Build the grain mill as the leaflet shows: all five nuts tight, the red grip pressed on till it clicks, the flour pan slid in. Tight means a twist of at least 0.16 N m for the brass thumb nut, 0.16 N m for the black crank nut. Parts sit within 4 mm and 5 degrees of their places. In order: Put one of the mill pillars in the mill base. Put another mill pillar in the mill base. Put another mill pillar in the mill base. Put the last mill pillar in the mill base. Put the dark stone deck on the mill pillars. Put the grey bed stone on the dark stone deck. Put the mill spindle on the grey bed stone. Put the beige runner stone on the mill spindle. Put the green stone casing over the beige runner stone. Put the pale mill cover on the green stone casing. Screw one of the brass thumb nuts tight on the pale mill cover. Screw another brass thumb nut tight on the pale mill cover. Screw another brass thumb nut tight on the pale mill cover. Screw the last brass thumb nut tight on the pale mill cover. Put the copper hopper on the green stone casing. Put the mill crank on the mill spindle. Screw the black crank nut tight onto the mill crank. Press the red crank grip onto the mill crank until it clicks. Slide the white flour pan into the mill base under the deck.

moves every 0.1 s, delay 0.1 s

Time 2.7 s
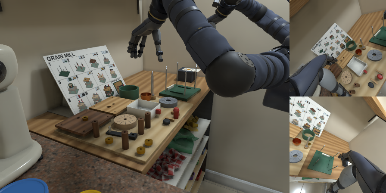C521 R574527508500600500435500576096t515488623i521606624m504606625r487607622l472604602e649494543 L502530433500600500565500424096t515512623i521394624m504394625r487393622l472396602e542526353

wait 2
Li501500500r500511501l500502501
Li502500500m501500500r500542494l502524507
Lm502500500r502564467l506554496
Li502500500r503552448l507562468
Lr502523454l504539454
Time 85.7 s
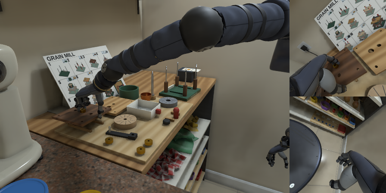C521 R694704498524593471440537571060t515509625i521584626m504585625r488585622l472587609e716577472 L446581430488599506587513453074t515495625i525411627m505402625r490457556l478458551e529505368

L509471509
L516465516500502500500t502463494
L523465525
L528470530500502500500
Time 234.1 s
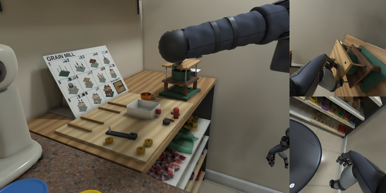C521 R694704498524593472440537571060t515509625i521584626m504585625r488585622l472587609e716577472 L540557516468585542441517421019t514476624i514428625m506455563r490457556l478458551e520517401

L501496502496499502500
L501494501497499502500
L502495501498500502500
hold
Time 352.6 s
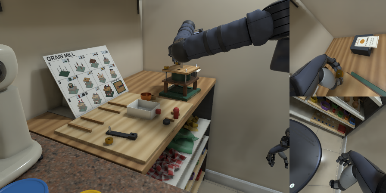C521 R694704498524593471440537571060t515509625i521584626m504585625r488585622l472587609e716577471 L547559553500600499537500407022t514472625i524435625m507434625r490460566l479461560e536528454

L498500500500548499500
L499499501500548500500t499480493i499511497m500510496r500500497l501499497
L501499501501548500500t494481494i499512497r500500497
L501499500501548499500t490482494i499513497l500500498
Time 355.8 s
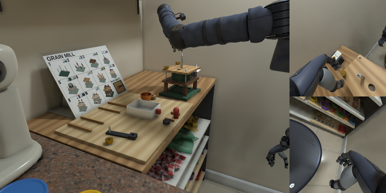C521 R694704498524593471440537571060t515509625i521584626m504585625r488585622l472587609e716577472 L545538542499600500430500428036t515479624i524427626m507427625r490460566l479461560e534516456

L489489448500483499500i500499500m500499500
L488495447499483499500
L487498448499484499500
L486501448499484499500
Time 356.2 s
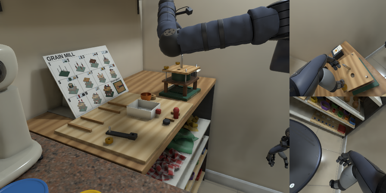C521 R694704498524593471440537571060t515509625i521584626m504585625r488585622l472587609e716577471 L540533520500600500451500413038t515480624i524427626m507426625r490460566l479461560e523519432

L484503448499484499500
L483503448500484500500
L482504449500484500500
L481506450499483500500e507488437
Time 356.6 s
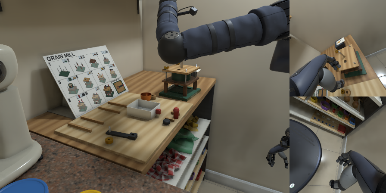C521 R694704498524593471440537571060t515509625i521584626m504585625r488585622l472587609e716577471 L534534500500600501471501404038t515480624i524427626m507426625r490460566l479461560e520519406

L480507451499483499500e511481438
L479507451499484499500
L479509451500484500500
L478509451500483500500
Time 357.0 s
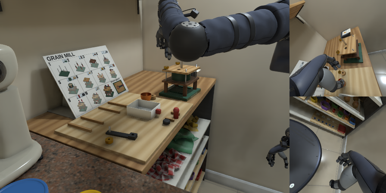C521 R694704498524593471440537571060t515509625i521584626m504585625r488585622l472587609e716577471 L525537478500600500496500400038t515480624i524426626m507426625r490460566l479461560e525512378

L477510452499484500500
L476511454499486500500
L475514455500487500500
L473516455500488500500
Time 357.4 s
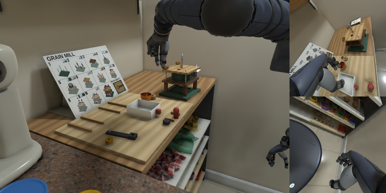C521 R694704498524593471440537571060t515509625i521584626m504585625r488585622l472587609e716577471 L515541457500600500519500402038t515480624i524426626m507426625r490460566l479461560e538496356

L472517456500490500500
L471518458500492500500
L470520460500494500500
L469522461500496500500
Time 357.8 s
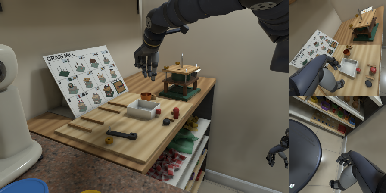C521 R694704498524593471440537571060t515509625i521584626m504585625r488585622l472587609e716577471 L503549438500600500534500406038t515480624i524426626m507426625r490460566l479461560e549484348

L468524463
L467525465
L467526467499502501500
L467528468499503501500
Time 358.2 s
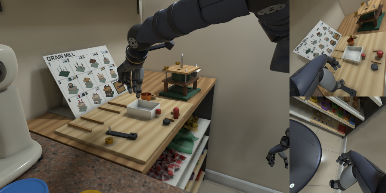C521 R694704498524593471440537571060t515509625i521584626m504585625r488585622l472587609e716577471 L490559421501600501538500407038t515480624i524426626m507426625r490460566l479461560e550486346

L468530469499503500500
L469532470500502500500
L471534473
L475536477499501501500
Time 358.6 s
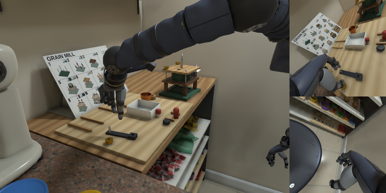C521 R694704498524593471440537571060t515509625i521584626m504585625r488585622l472587609e716577471 L474574406501600501534501406038t515480624i524426626m507426625r490460566l479461560e544493349

L482533483499500501500
L490525491
L497515496
L500506499
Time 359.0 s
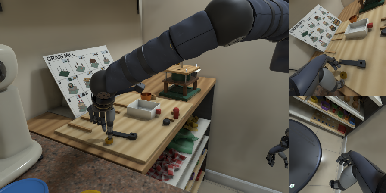C521 R694704498524593471440537571060t515509625i521584626m504585625r488585622l472587609e716577471 L467587400500600500534500406038t515480624i524426626m507426625r490460566l479461560e538500355

L501501500500499500500
hold
hold
L500505502
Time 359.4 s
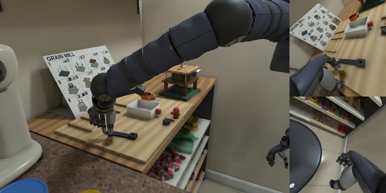C521 R694704498524593471440537571060t515509625i521584626m504585625r488585622l472587609e716577471 L467587400500600500535500406038t515480624i524426626m507426625r490460566l479461560e538501356

L501511504
L501514503
L500512501
L500507500
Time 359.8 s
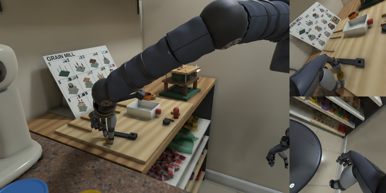C521 R694704498524593471440537571060t515509625i521584626m504585625r488585622l472587609e716577471 L467592401500600500535500406038t515480624i524426626m507426625r490460566l479461560e537502357

hold
hold
hold
L500500500t500492500i500510500m500509500
Lt500498500i500502500m500501500
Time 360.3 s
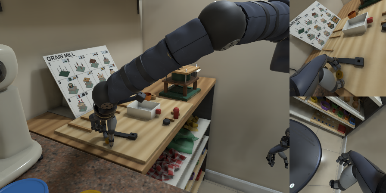C521 R694704498524593471440537571060t515509625i521584626m504585625r488585622l472587609e716577471 L467593401500600500535500406038t515479624i524427626m507426625r490460566l479461560e536503358

Lt500492499i499505499m500504499r500500498l500500499
Lt500496500i500506500m500506500r499500500l500499500
Lt500497500i500506500m500505500l500500501
Lt500498500i500505500m500505500r500500501l500500501
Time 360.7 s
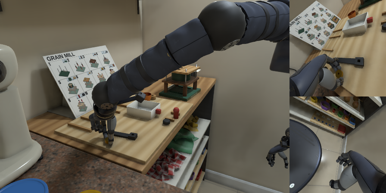C521 R694704498524593471440537571060t515509625i521584626m504585625r488585622l472587609e716577471 L467593401500600500535500406024t515473624i524435626m507433625r490460565l479461559e536503358

Lt500497499i500502499m500501499
Lt501490497i499504498m500504498r500500498l500500498
Lt501484495i499507497m499506497r500500497l501500497
Lt501484496m499507497
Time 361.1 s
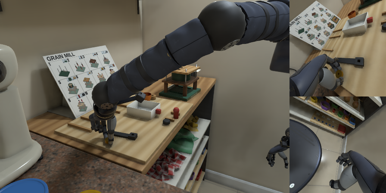C521 R694704498524593471440537571060t515509625i521584626m504585625r488585622l472587609e716577471 L467593401500600500535500406021t516472624i524437625m507435625r490460566l478461560e536503358

Li499507498m499508497r500500497l501499497
Lr500500497
Ll501500498
Lr500500497l500500498
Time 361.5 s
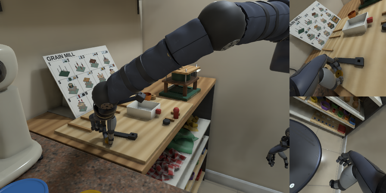C521 R694704498524593471440537571060t515509625i521584626m504585625r488585622l472587609e716577471 L467593401500600500535500406019t516470624i524437625m505435625r490460561l479460555e536503358

hold
Lr500499497l500500498
L500497500
L500493500t500486496r500499498l500499498
L500487500
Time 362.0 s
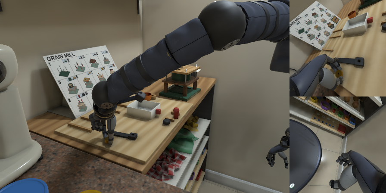C521 R694704498524593471440537571060t515509625i521584626m504585625r488585622l472587609e716577471 L467593401500600500535500406019t516470624i524437625m505435625r490459558l479460553e536503358

L501480501
L501477500m501508497r499499499l500499499
L500479500
L500486500
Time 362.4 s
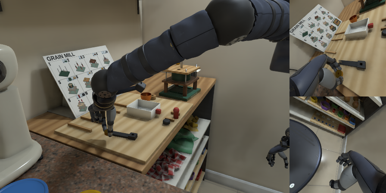C521 R694704498524593471440537571060t515509625i521584626m504585625r488585622l472587609e716577471 L467584401500600500535500406019t515470624i524437625m506435625r490458557l478459552e538500355

Lr500498499
L500499500
hold
hold
L502491502500502500500
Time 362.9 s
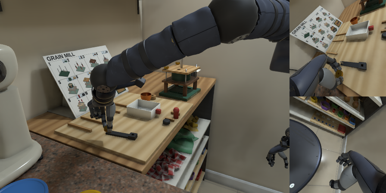C521 R694704498524593471440537571060t515509625i521584626m504585625r488585622l472587609e716577471 L467582401500600500535500406019t515470624i524437625m507435625r490457556l478458551e539499354

L504482507500505500500
L512478519500507500500
L522480532500508500500
L527488541500506500500
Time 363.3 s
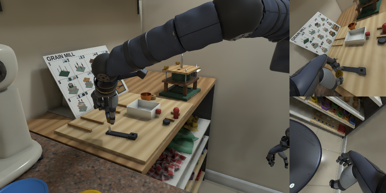C521 R694704498524593472440537571060t515509625i521584626m504585625r488585622l472587609e716577471 L471575406500600500528500404019t515470624i524437625m507435625r490457556l478458551e541497353

L529496545500504500500
L530500546500503500500
L531500546500503500500
L531497545500504500500
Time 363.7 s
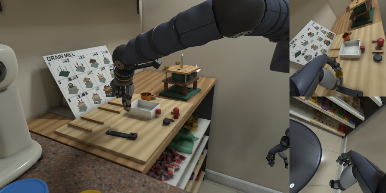C521 R694704498524593471440537571060t515509625i521584626m504585625r488585622l472587609e716577471 L482573423500600500522500402019t515470624i524437625m507435625r490457556l478458551e541496353

L531493545501504500500
L532490545501504500500
L532488544500505499500
L531486543500505499500
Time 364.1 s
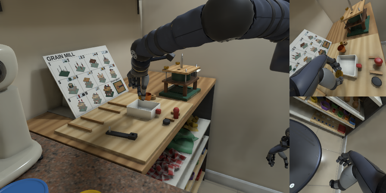C521 R694704498524593471440537571060t515509625i521584626m504585625r488585622l472587609e716577471 L497570445500600500515500401019t515470624i524437625m507435625r490457556l478458551e538498356

L531484543501505500500
L532483542501505500500
L532482541500504500500e484511522
L532481540500504500500
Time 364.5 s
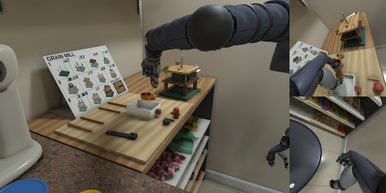C521 R694704498524593471440537571060t515509625i521584626m504585625r488585622l472587609e716577471 L509564462500600500508500400019t515470624i524437625m507435625r490457556l478458551e533504363

L532480540500504500500
L534481539500503500500
L534479538501502500500
L534477537
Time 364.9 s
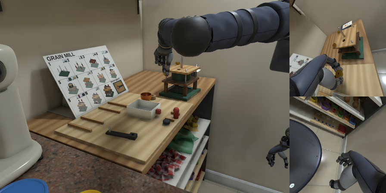C521 R694704498524593471440537571060t515509625i521584626m504585625r488585622l472587609e716577471 L525555481500600500503500400019t515470624i524437625m507435625r490457556l478458551e526509376

L535477536
L536478536
L537480535e491500548
L536489534
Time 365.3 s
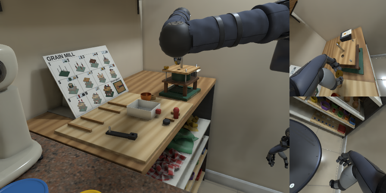C521 R694704498524593472440537571060t515509625i521584626m504585625r488585622l472587609e716577471 L538546495500600501502501400019t515470624i524437625m507435625r490457556l478458551e520512394

L532500530500501500500
L521511519
L509515508500501500500
L502510501
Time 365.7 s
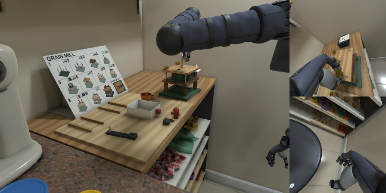C521 R694704498524593471440537571060t515509625i521584626m504585625r488585622l472587609e716577471 L552546508500600500501500400019t515470624i524437625m507435625r490457556l478458551e519514411

L500503499
hold
hold
L500508501
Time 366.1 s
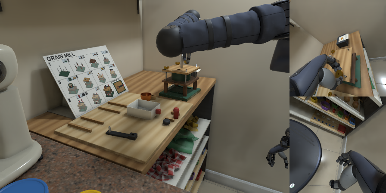C521 R694704498524593471440537571060t515509625i521584626m504585625r488585622l472587609e716577471 L552548508500600500501500400019t515470624i524437625m507435625r490457556l478458551e519515412

L499515501
L499515500t501485495
L500511500
L501509500
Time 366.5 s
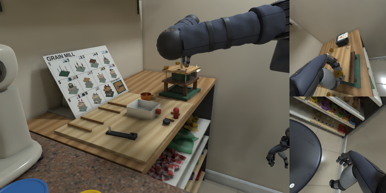C521 R694704498524593471440537571060t515509625i521584626m504585625r488585622l472587609e716577471 L552553508500600500501500400019t515470624i524437625m507435625r490457556l478458551e519517411

L501508500500503500500e500500498
L500505500500519500500e499494497
L499502500500535500500e499494499
L499499500501520500500
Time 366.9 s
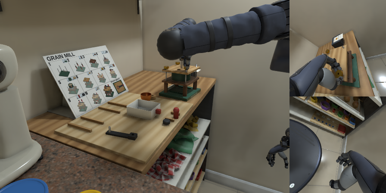C521 R694704498524593471440537571060t515509625i521584626m504585625r488585622l472587609e716577471 L552556508500600500482500402019t516470624i524437625m507435625r490457556l478458551e519517410

L500499501501486500500e503515499
L501499500500468500500e506526503
L500499500500477499500
L500499501
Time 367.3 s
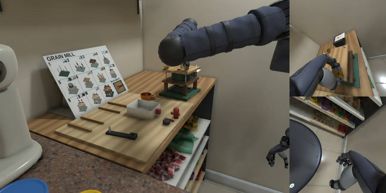C521 R694704498524593472440537571060t515509625i521584626m504585625r488585622l472587609e716577471 L552556508500600500494500400019t516470624i524437625m507435625r490457556l478458551e520522410

hold
hold
L500502500500500501500t501482494i498507498m499509497
L499504501t501480493i498508498m499510496
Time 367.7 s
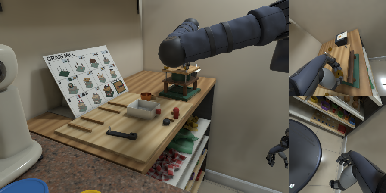C521 R694704498524593471440537571060t515509625i521584626m504585625r488585622l472587609e716577471 L552556508501600500501500400019t516470624i524437625m507435625r490457556l478458551e521523411

L499504501t501479493i498509498m499511496
L498504501500503501500
L498503501500519501500i499510497
L498502501499537500500
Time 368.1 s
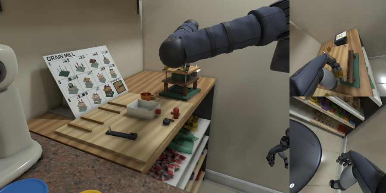C521 R694704498524593472440537571060t515509625i521584626m504585625r488585622l472587609e716577471 L552558508500600500499500400019t516470624i523438625m506436625r490457556l478458551e521524411

L498500501499545500500t499481494i499508498m500508497
L498500501500547500500t498482494i499507498
L498500501500550500500t497484495i499506498m500507498
L498500501500553500500t497485496m500506498
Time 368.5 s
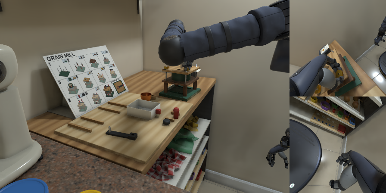C521 R694704498524593472440537571060t515509625i521584626m504585625r488585622l472587609e716577471 L551558508499600500435499424019t517470624i524437626m506436625r490457556l478458551e521523414

L499500502500555499500t497486496e507498544
L499500502499556499500t497487496i498506498e508488547
L499500502499556500500
L500500502500556501500e514484548
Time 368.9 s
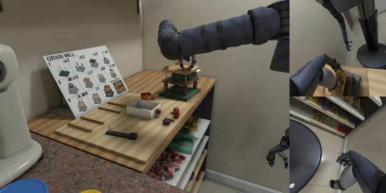C521 R694704498524593472440537571060t515509625i521584626m504585625r488585622l472587609e716577471 L551558508500600500401500485019t517470624i524437625m506435625r490457556l478458551e523521431

L500500502500547500500t498493498i499504499m500504499e511476538
L500500502499526500500t500499500i500501500m500501500
L500500501t500501500i500499500m500499500e502490509
L500501501500502500500t499503500i500498500m500498500e500494501
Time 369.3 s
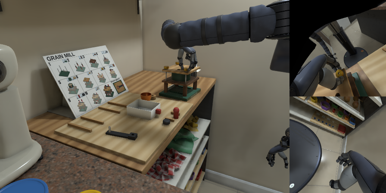C521 R694704498524593471440537571060t515509625i521584626m504585625r488585622l472587609e716577471 L551558508500600500412500547021t518471624i524436626m506435625r490457556l478458551e527514446

Lt499502500m500497500
Li500499500
L500500500500491500500m500499500e496497493
L500499500500470500500
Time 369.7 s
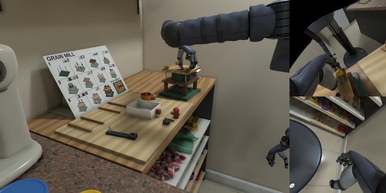C521 R694704498524593471440537571060t515509625i521584626m504585625r488585622l472587609e716577472 L551558509500600500412500547026t517473624i524433626m506432625r490457556l478458551e527513447

L499499499500452500500m500501500
L499500498501446500500
L499500499501445500500
L500499500501444499500
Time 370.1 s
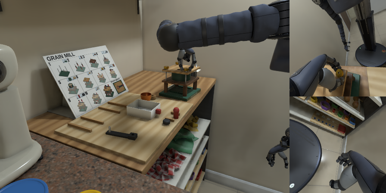C521 R694704498524593471440537571060t515509625i521584626m504585625r488585622l472587609e716577472 L551558509499600500400499490026t517473624i524433626m506432625r490457556l478458551e522514433

L501499500501446499500e492493455
L501499500501451500500
L500500500501455500500i500499500
L501500500501458500500i500499500
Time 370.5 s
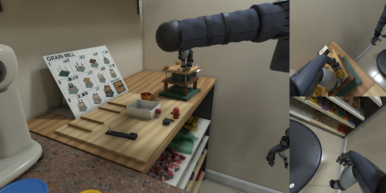C521 R694704498524593471440537571060t515509625i521584626m504585625r488585622l472587609e716577472 L551558508499600499444499417026t517474624i524433626m506433625r490457556l478458551e519512415

L501500500501459500500e500506489
L501499500501458500500r500501502l500501501e503522498
L501500500501453500500e507535511
L500500501500448500500t498500500i500505500m501504500r500503510l501503508
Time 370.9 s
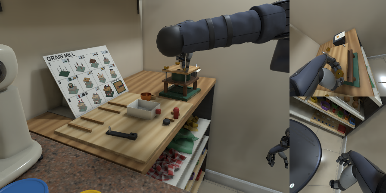C521 R694704498524593472440537571060t515509625i521584626m504585625r488585622l472587609e716577471 L551558508499600500503500400026t517474624i524432626m506433625r490457557l478459552e519515410

L500500501500445500500t499495499i500504499m500503499r500502508l501502507
L500499501500451500500t500487497i499507498m500506498r500501504l501501504
L500500501500490501500t502479494i498509497m500508496r500500497l501499498
L500500501499531501500t504477493i498509497m500508496r500500497
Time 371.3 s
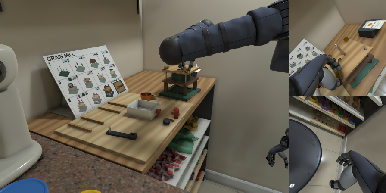C521 R694704498524593471440537571060t515509625i521584626m504585625r488585622l472587609e716577471 L551558508500600500565500424022t514473624i524436625m506436625r490460565l479461558e522524423

L499500499499550500500m500507497r500500497
L499500500500554500500i499509498r500500497l500500498e493479470
L500500501500550500500t502479493i499511497m500508497l500500498e493472481
L500500501500545500500r500499497l500500498e496478493
